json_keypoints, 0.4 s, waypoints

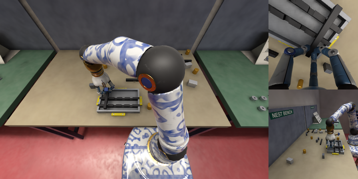R 350 322 915, -4 -5 -100, 0 100 -5, 8, tips 0 -18 146, 7 6 143, -6 6 143. Base. Head 0 55. Camera 12 151 1416, 57 0 -82, 0 -100 0
{"arm": {"points": [355.1, 328.0, 1034.8, 350.5, 307.9, 915.8, 350.4, 335.6, 914.4], "thumb": [0.0, -17.7, 146.3], "index": [6.8, 6.1, 143.3], "middle": [-6.4, 6.1, 143.3]}, "base": [0.0, 0.0, 0.000], "head": [0.001, 0.961]}

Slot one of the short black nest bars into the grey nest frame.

{"arm": {"points": [355.3, 328.1, 1032.8, 350.5, 309.8, 913.7, 350.3, 333.7, 912.5], "thumb": [0.0, 7.3, 131.3], "index": [2.6, -11.4, 135.4], "middle": [-3.0, -11.3, 136.2]}, "base": [0.2, -0.3, 0.000], "head": [-0.002, 0.960]}
